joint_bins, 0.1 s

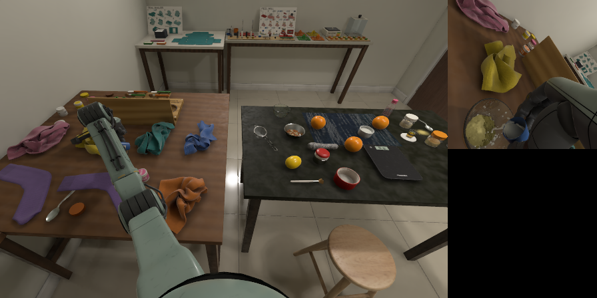R joints -37 54 64 -12 -82 -1, 736 444 88, 10 -16 -98, 85 53 0, 31, tips 20 28 149, 31 79 150, 8 78 150, -13 51 67. Torso joints 481. Base. Head 0 44. Camera 112 0 666, 72 0 -70, 0 -100 0

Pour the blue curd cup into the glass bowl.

126 128 128 122 128 127 36 128 128 128 128 128 128 128 128 128 128 128 128 128 128 128 128 128 128
